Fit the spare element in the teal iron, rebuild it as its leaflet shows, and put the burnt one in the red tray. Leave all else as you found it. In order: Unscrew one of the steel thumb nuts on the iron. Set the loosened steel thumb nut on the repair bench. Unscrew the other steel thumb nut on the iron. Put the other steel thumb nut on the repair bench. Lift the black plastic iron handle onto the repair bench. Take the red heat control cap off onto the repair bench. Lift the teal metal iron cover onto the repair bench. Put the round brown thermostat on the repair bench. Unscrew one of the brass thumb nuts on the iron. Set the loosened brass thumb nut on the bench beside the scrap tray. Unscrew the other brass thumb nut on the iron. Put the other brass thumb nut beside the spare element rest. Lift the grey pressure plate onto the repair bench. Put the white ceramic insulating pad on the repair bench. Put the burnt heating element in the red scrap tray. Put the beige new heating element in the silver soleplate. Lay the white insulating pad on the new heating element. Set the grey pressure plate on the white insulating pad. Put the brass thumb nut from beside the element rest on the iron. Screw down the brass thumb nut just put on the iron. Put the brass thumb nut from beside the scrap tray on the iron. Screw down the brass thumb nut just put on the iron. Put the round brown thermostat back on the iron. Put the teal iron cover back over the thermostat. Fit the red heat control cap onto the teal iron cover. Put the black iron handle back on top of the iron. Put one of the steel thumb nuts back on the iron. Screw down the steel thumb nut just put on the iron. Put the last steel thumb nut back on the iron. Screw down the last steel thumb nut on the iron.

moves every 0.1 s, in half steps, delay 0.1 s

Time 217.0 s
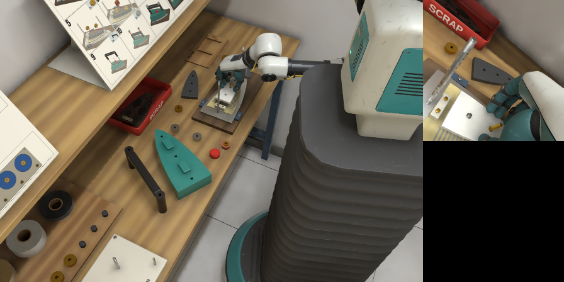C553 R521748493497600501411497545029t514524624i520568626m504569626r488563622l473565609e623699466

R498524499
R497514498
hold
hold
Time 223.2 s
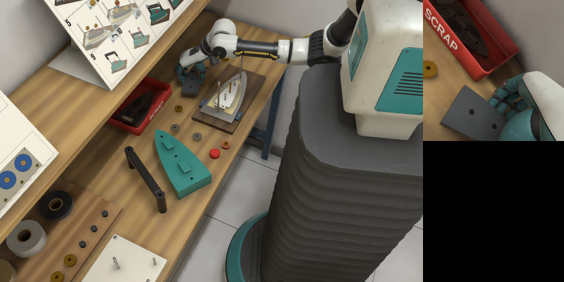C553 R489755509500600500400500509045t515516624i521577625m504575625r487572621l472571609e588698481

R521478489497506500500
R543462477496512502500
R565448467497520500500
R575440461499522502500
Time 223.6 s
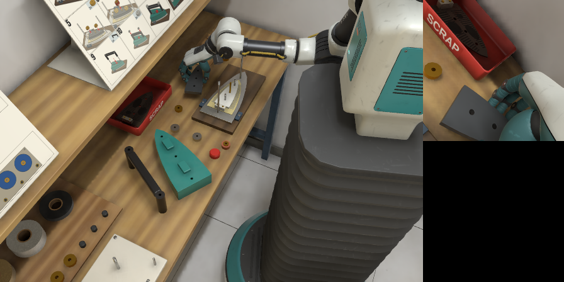C553 R496750506499600499401500516045t515516624i521577625m504575625r487572621l472571609e597698482

R578438457500524500500
R578442457500524500500
R580452458498524499500
R580464461498524499500
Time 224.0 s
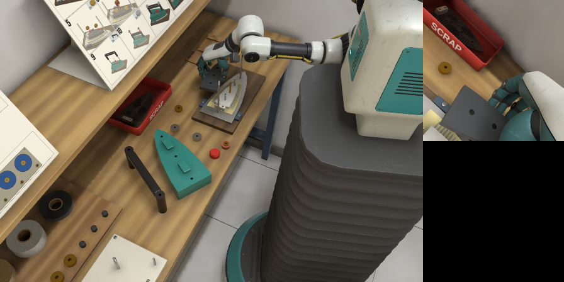C553 R512739497498600499405499532045t515516624i521577625m504575625r487572621l472571609e615697480

R566484470498520499500
R543502480500514500500
R518508489501508498500
R504502495
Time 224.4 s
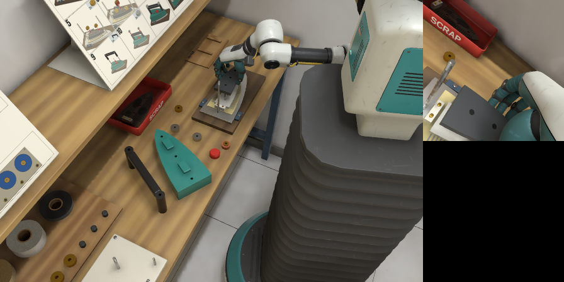C553 R521738493498600498409499542045t515516624i521577625m504575625r487572621l472571609e623696475

hold
hold
hold
hold
R500502497498500499500
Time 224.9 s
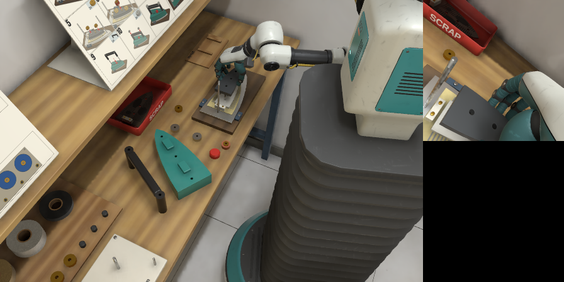C553 R521738493499600499410499543045t515516624i521577625m504575625r487572621l472571609e623697473

R500508497
R498512499
R497514498
R500520497
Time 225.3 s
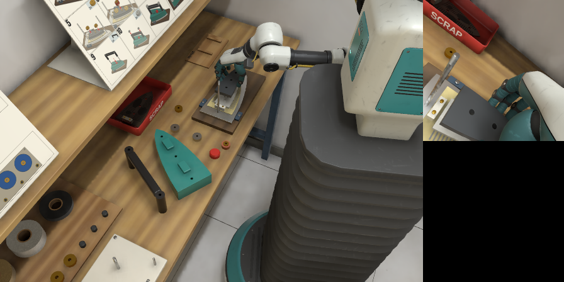C553 R521741493499600498410500543045t515516624i521577625m504575625r487572621l472571609e623697473

R500524497
R500526497
R500528497
R500528497
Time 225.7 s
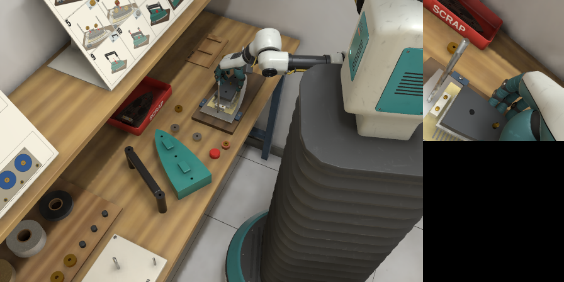C553 R521747493499600498410500543045t515516624i521577625m504575625r487572621l472571609e623698470

R500524497
R500514497
hold
hold
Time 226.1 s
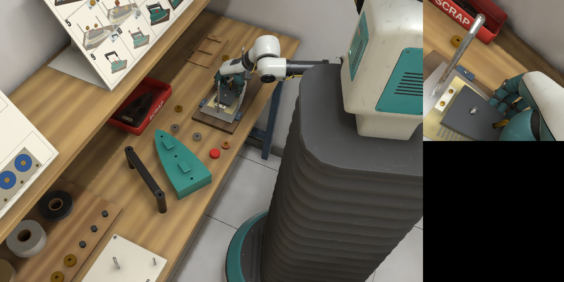C553 R521751493499600498410500543045t515516624i521577625m504575625r487572621l472571609e622698468

R501498498t500518497i500489499m500494499r501499500
Rt500506500i500496500m500498500r500499500
Rt500499500i500501500m500501500r500501500l500501500
Rt500497500i500503500m500503500r500503500l500504500
Rt500495500i500505500m500505500r500505500l500506500
Rt500491500i500509500m500510500r500512500l500515500
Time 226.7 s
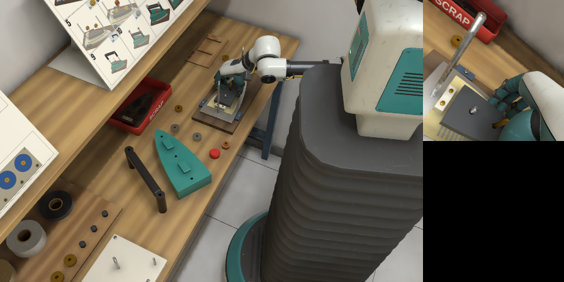C553 R521751493499600498410500543050t515514624i522580626m504578626r488574621l472573609e623698468

Rt500494500i500506500m500508500
Rt500497500i499502500m500504500
R498496499l500503500
R498480499t500501500
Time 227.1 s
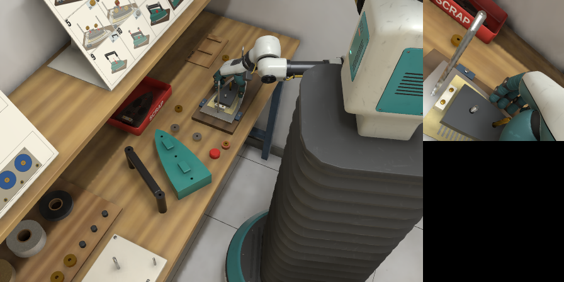C553 R522751493499600498410500543064t515507625i521586626m504586626r488585621l472587609e623698469

R498466499
R497470498
hold
hold
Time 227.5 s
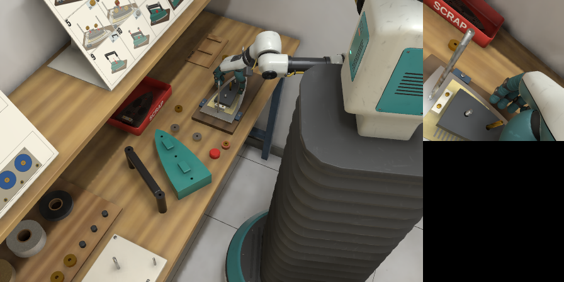C553 R521747493499600498410500543062t515508625i521585626m504585626r488586621l472588610e623698470

hold
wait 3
R496498499
hold
hold
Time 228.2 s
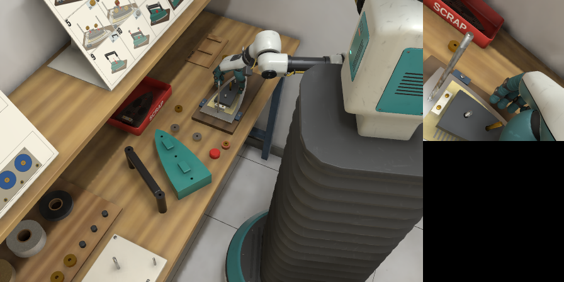C553 R521747493499600498410500543062t515508625i521585626m504585626r488586621l472588610e622698470

hold
Rt500499500i500501500m500499499l500501499
Rt500495500i499506500m500488496r500494499l500500499
Rt500488500i497513500m500469481r500474490l503481500
Rt499483499i495517498m501463463r502456466l506457487
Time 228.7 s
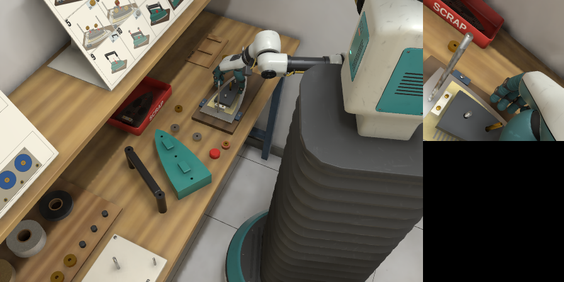C553 R521747493499600498410500543063t515503625i520592626m504571620r487576619l473584609e622698470

Rt500484498i496514497m502472458r503463450l507452463
Rm502488472r502482457l504472452
Ri499503499l501492467
R500498497t500499500m500499494
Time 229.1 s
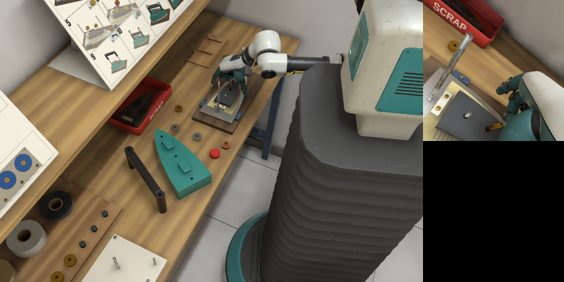C553 R521747493499600498410500543072t515488623i516606623m506543579r490540568l479538564e622698470

Rm500500495r500500498l501500498
Rl501500498
hold
hold
Rl500501499
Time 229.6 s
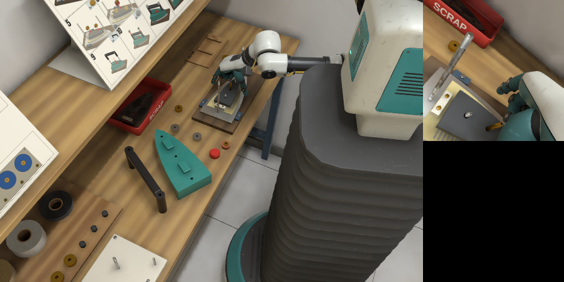C553 R521747493499600498410500543072t515488623i515606623m506543574r490540566l479539561e623698470

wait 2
Rl500500499
R494492511501494498500t500511501i500482502l500500499
R489480532505480496500
R478472559509464494500t500513501i500484501
R468474579512452491500t500512500i500488500
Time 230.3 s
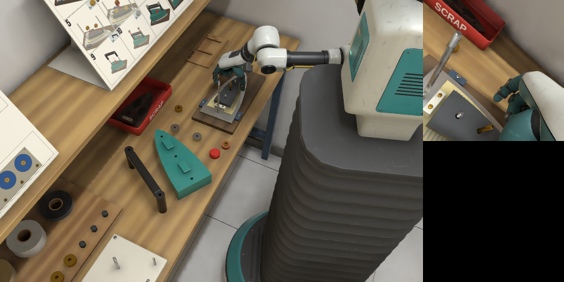C553 R519744499501600501405501531052t515499624i515588625m506543574r490540566l479539560e621694481

R466488595516444492500t500513500i500488500
R472506602518440499500t500512500i500488500
R488520602519440505500t500512500i500495500
R505526599518442509500t500510500i500495500
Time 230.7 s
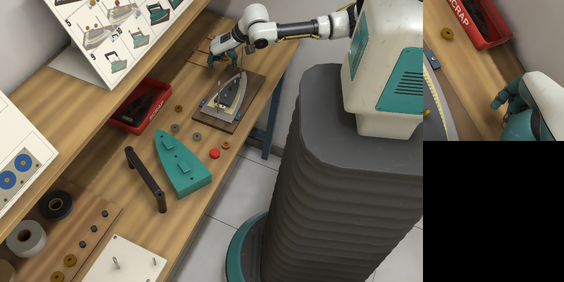C553 R514745519501599513400502492031t515514625i515575626m506543574r490540566l478539560e615682503

R517526593518446509500t501515498i502483497m500500499r500500499l500500499
R520524583517452508500t500502500i500497500m500501500r500500501l501500500
R519520575515458507500t501509498i501491498m500500499r500500499
R515518567514462508500t500497501i499508501m500500501r500500501
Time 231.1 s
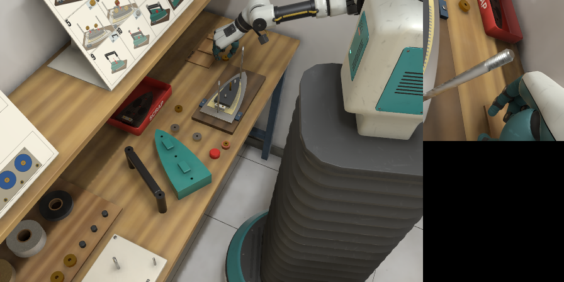C553 R517750537490597523409500459017t515523624i516567625m506544574r490540566l479539560e613672513

R514516558512466507500
R509510537509476504500
R505502516
R500498500502496501500
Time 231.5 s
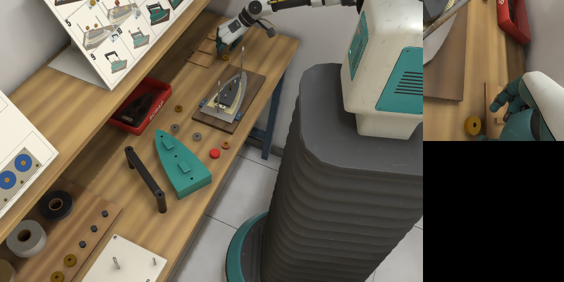C553 R519753547482595527417500444021t515522625i516572625m506543574r490540566l479539560e610669516

hold
hold
R501514496
R502530497
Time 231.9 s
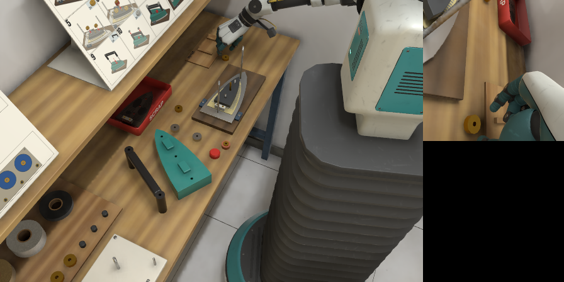C553 R519754546481594527417500444022t515522625i516573625m506543574r490540566l479539560e609670516

R501536496
R500528497
R498516496
R500504497
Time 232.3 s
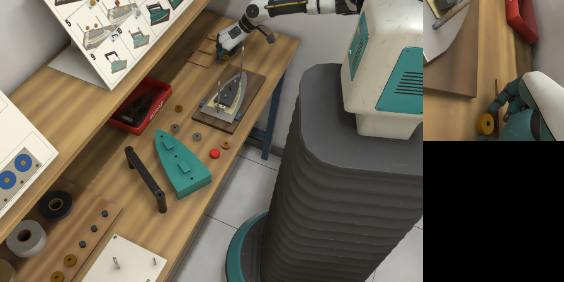C553 R519760546481595527417500444022t515522625i516573625m506543574r490540566l479539560e607675512

hold
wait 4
R501496496
hold
hold
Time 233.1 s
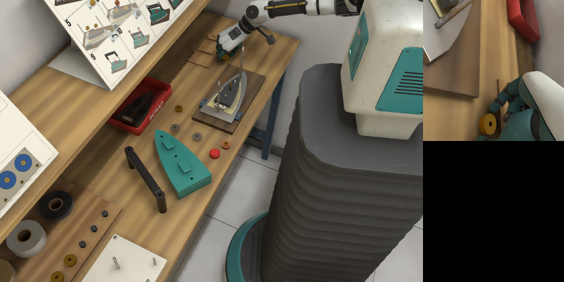C553 R520760546481594527417500444022t515521625i516573625m506543574r490540566l479539560e607675512

hold
Rt500506500i500489500
hold
Rt500506500i500493500
Rt500505500i500497500
Rt500504499i500496499r500500499
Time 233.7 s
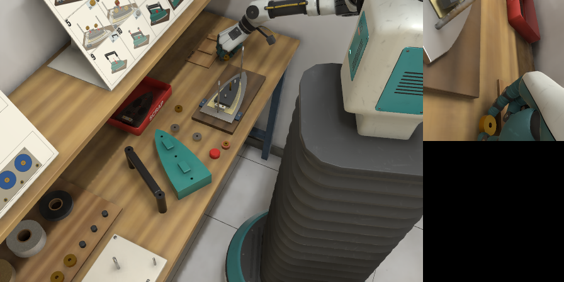C553 R520760546481595527417500444013t515526625i515564626m506543574r490540566l479539560e607675512

Rt500510497i501489497m500500497r500500498l500500498
Rt501516495i502483494r500500497l500500497
Rt501517495i503483494m500500497r500500497
R498490499t502517495i503482494m500500497r500500497l501500497
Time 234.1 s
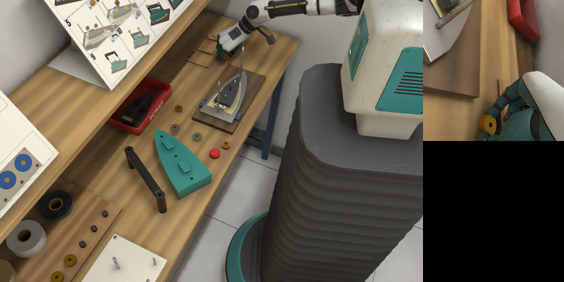C553 R520760546481595527417500444010t515528624i515563625m506544572r490540564l479539558e607675512

R501482498i503483494m500500497r500500497
R501472498m500500497r500500497l501501498
R500466497m500500497r500500497l500500498
R498468496
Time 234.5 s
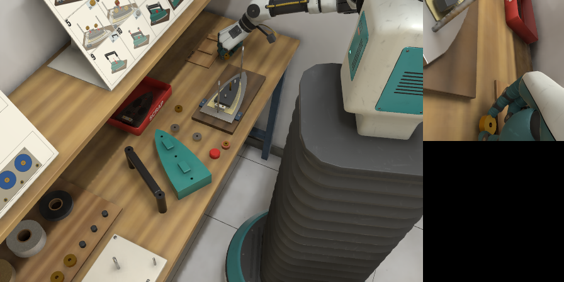C553 R520757546481594527417500444010t515528624i516562625m507544569r490540561l479539555e609672514

Rm500500497r500501497l500500498
R500492497
Rm500500497l500501498
hold
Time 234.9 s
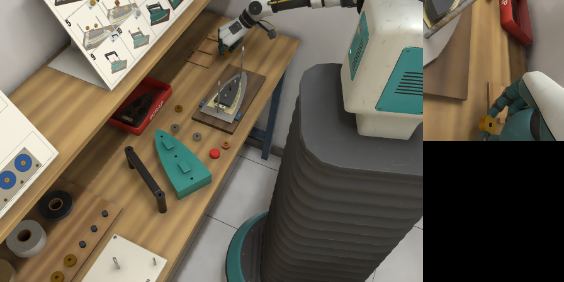C553 R520754546481595527417500444010t515528624i516562625m507544565r490541557l479540552e610670515

R499494494m500501498r499501499l500501499
R494486475500502500500
R486476452501504498500
R479466426501508498500r500502499l500501499
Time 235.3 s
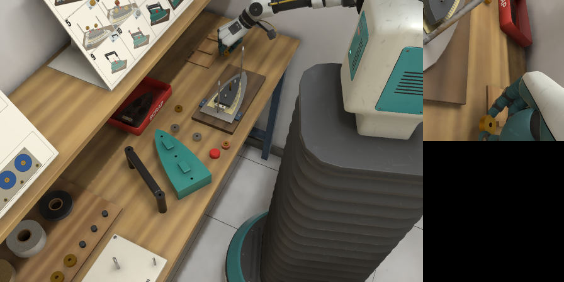C553 R518752542482595527417500445011t515528624i516562625m507545563r490541557l478541551e612670515

R475460408500510500500
R473458397498510499500
R477458395500510497500
R499466396501508498500
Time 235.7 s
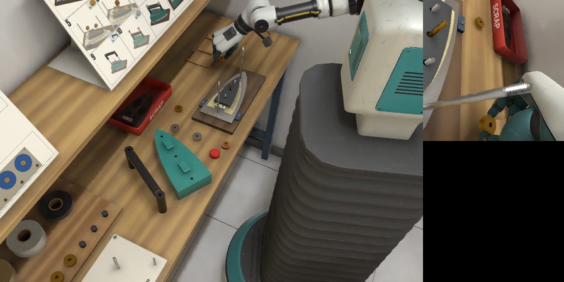C553 R514745523485595528413501451011t515528624i516562625m507545563r490543556l478541551e616675509

R524474403
R550484415
R563492430500498503500
R556502452500496503500
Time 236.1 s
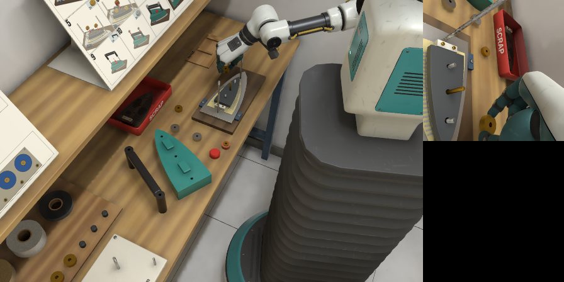C553 R522741506485594529412501452011t515528624i516562625m507545563r490543556l478541551e627677504

R537508471499494502500
R515508487
hold
hold
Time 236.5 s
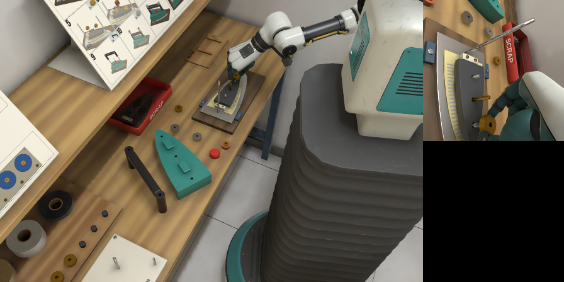C553 R527743502483594528414500450011t515528624i516562625m507545563r490543556l478541551e631675502

hold
hold
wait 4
R496500499
R494502501
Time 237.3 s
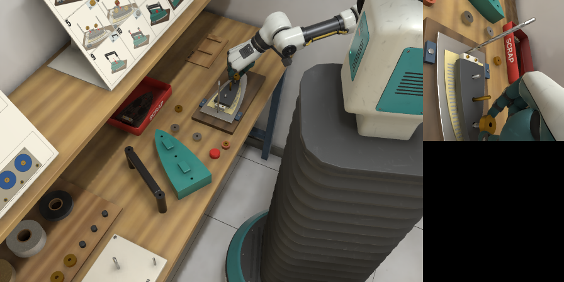C553 R527743502483595528414500450011t515528624i516562625m507545563r490543556l478541551e631675503

hold
hold
R497498498
hold
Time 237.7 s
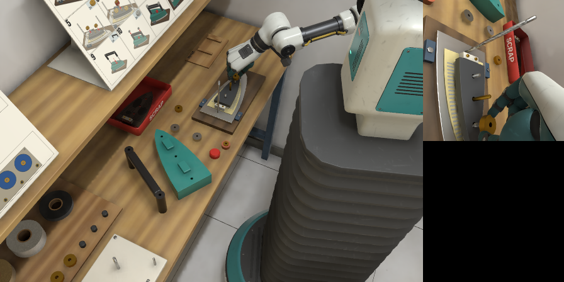C553 R526743502483595528414500450011t515528624i516562625m507545563r490543556l478541551e631676502

hold
R498502499
R498508496
R498510496
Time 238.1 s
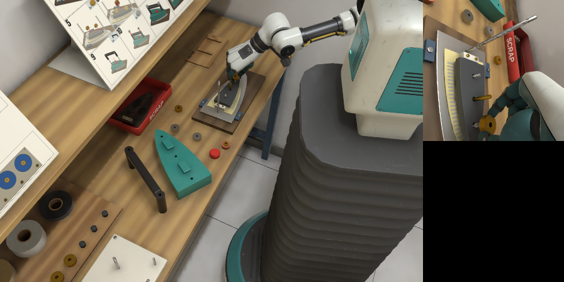C553 R526744502483595528414500450011t515528624i516562625m507545563r490543556l478541551e631677501

R500510497
R498512499
R498512499
R497506498
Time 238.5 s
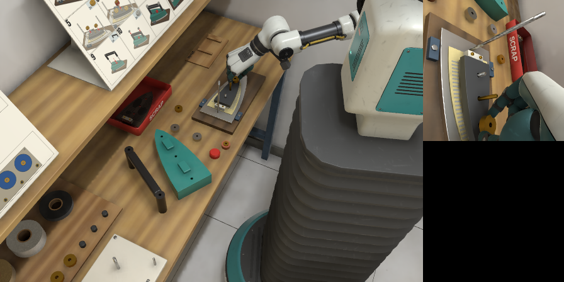C553 R526747502483595528414500450011t515528624i516562625m507545563r490543556l478541551e630679498

hold
hold
R496500499501532498500
R492500497501566498500
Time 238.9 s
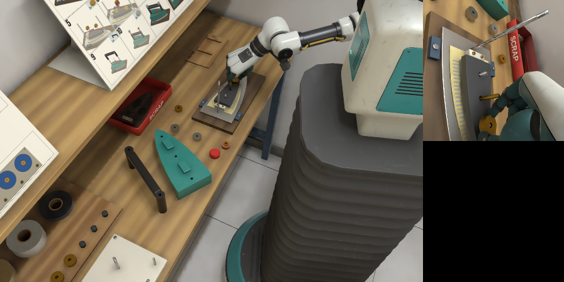C553 R526747502485595529411500455011t515528624i516562625m507545563r490543556l478541551e631682496

R492500497501586498500
R491500498500582500500
R493498500502556501500
Rt504518495i502484495
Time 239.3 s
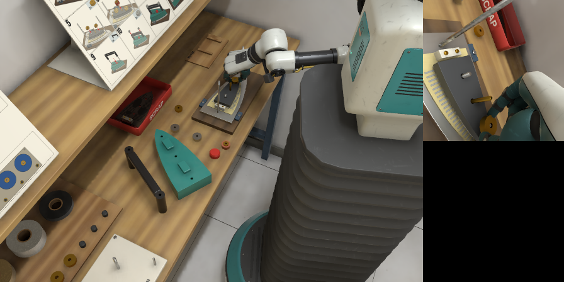C553 R526747502501595532400500502011t514527624i516562625m507545563r490543556l478541551e628693478

hold
hold
hold
R500504500t501510498i501492498
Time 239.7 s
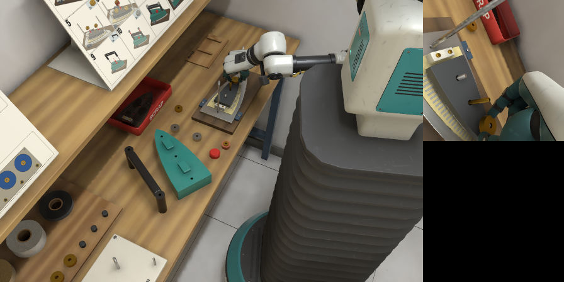C553 R526747503502594533400500507011t515527624i515562625m507545563r490543556l478541551e627695474

R499508502t499500500i500499500
R497508500498500496500t500498500i500502500
R493504502496500495500t500496500i500504500
R490500503492502494500t501490500i500512500m500500502r500499502l500499501
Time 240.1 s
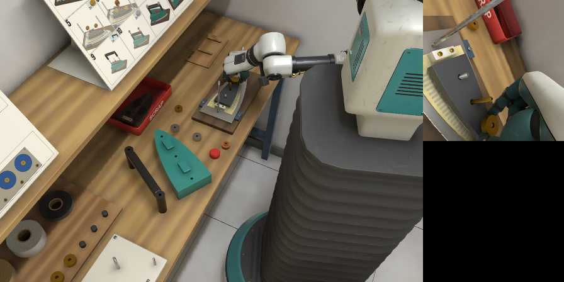C553 R526749503503595532400501507014t514525624i515563625m507545563r490543556l478541551e626695474

R490498503487502490500t501482499i500519500m500498504r500497503l501498505
R490500503482504487500i500515500m500498508r500498506l500499504
R488500503478504483500t500493500m500499507r500499504l501498504
R488504503476504482500t500501500m500501506l501499504
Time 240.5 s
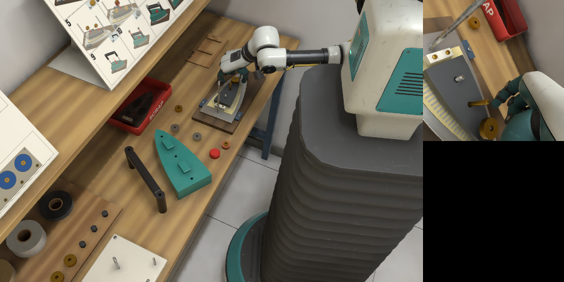C553 R524749503512597521401510508039t515508624i515581625m507543570r490541561l478540555e621695480

R488504503477504485500m500501504r500500502l501499504
R492504501480504487500t500502500r500500502l500501503
R491502498486502489500r500500502l500500502
R484500485r500500502l500500501
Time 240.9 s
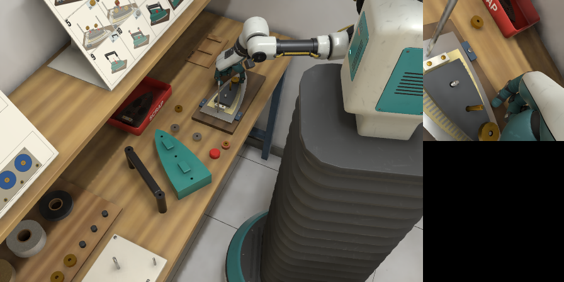C553 R523751503521597507403521508037t515511624i515582625m507544574r490541563l478539559e614694486

R469498474r500500502
R460498477r500500502
R455496493500500500500t500504500
R461496515t499505500
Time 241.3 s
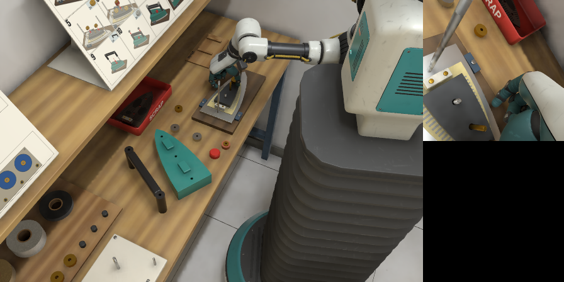C553 R517751500522597506403522508041t517507624i515582625m507544574r490540565l478539559e609697481

R473498532t497507500
R494498541t495506500
R515498539t491504500
R533500525t491500500
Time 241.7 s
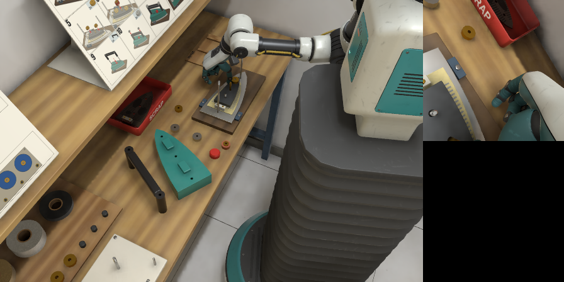C553 R513750506522597505403522508031t518517624i515582625m507544574r490540566l478539559e604696486

R545500507t493497500
R541500483t497494500
R529498465t501492501
R507498458t504491501
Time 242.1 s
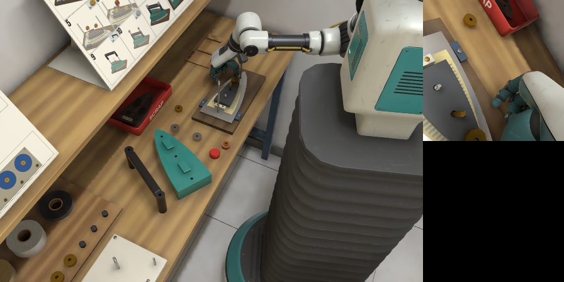C553 R521751506522597506403522508034t506514624i515582625m507544574r490540566l478539559e612694488

R487498458t508494501
R466496472t509499500
R456498492t508504500
R458498516t505506500
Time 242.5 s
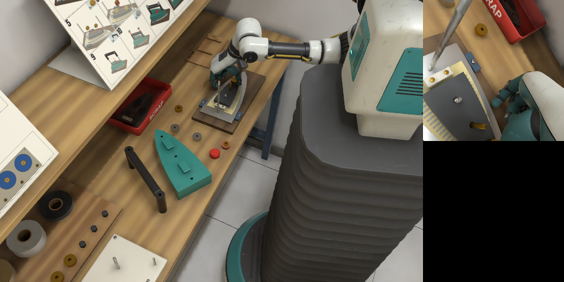C553 R516751500522597505403522508043t517505624i515582625m507544574r490540566l478539559e607698481

R473498532t501507500
R495496539t497506500
R515498539t493506500
R535500527t490502500
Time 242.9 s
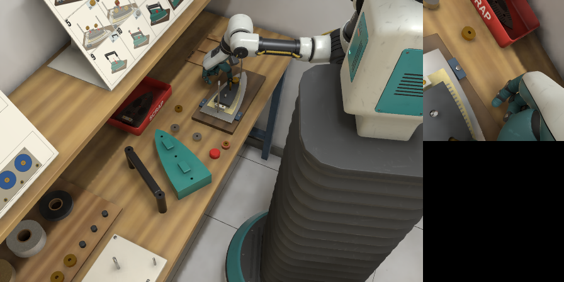C553 R513750506522597505403522508031t522517624i515582625m507544574r490540566l478539559e604696486

R546502510t490497500
R542502484t491491501
R531500466t497488501
R512500454t502484502
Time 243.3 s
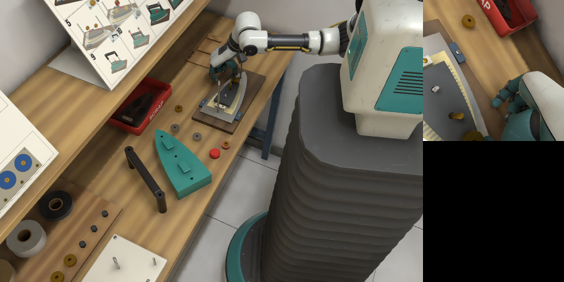C553 R520750506522597506403522508030t505518623i515582625m507544574r490540566l478539559e611694488

R491500456t508487501
R469496469t511495501
R457498490t510502501
R459498514t507506500
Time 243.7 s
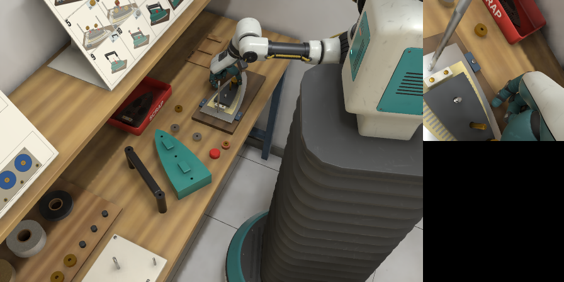C553 R516751500522597505403522508046t516502624i515582625m507544574r490540566l478539559e607698480

R473498532t503508500
R496498542t499507500
R515498539t494506500
R535500527t490503500
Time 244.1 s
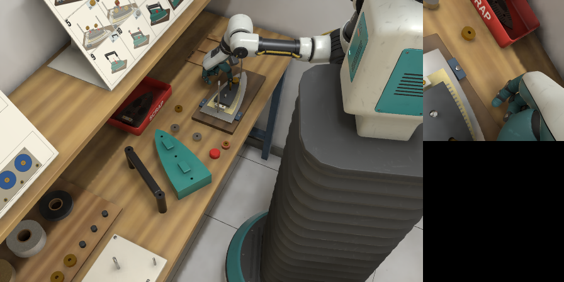C553 R513750506522597505403522509033t525515624i515582625m507544574r490540566l478539559e604696486

R547500508t489497500
R548502484t490491500
R541502469t494486501
R526500469t500486501
